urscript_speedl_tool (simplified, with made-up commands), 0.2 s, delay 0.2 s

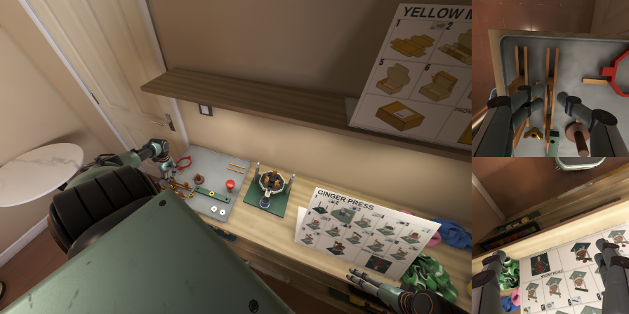R 447 669 18, 17 97 19, -75 0 66, 126, tips 0 -75 146, 12 74 147, -12 74 147. L -372 767 538, -2 100 -5, 36 6 93, 18, tips 0 18 145, 12 -17 147, -12 -17 147. Base. Head 41 48. Camera 1705, 0 74 67, 100 0 0

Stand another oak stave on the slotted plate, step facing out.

right: speedl(in_tool([0.000, 0.000, 0.000, 0.00, 0.00, 0.00]), a=5)
right: rq_move(0)
right: set_thumb([0.000, 0.000, 0.000])
right: set_index([0.000, 0.000, 0.000])
right: set_middle([0.000, 0.000, 0.000])
left: speedl(in_tool([0.000, 0.002, 0.001, 0.00, 0.00, 0.00]), a=5)
left: rq_move(247)
left: set_thumb([0.000, -0.008, 0.000])
left: set_index([0.000, 0.015, 0.000])
left: set_middle([0.000, 0.016, 0.000])
set_base([0.000, 0.000, 0.00])
set_head([0.00, 0.00])
